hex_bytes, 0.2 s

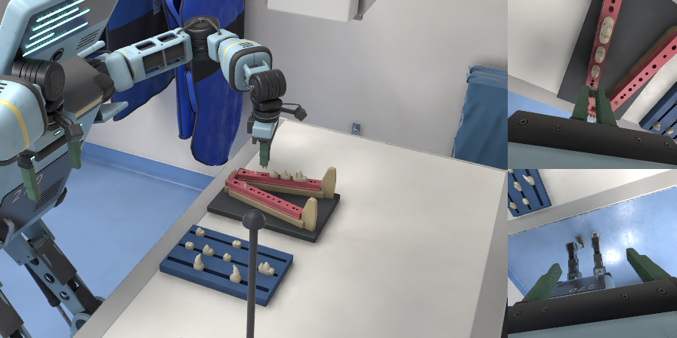R -362 719 1043, 0 100 0, -44 0 -90, 110. L 52 902 1415, 1 100 0, -21 0 -98, 13. Base. Camera 1015, 1 55 83, 100 -3 0

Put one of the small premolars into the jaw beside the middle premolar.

8008008008008008000007FE7FE882800800800FFF800800800
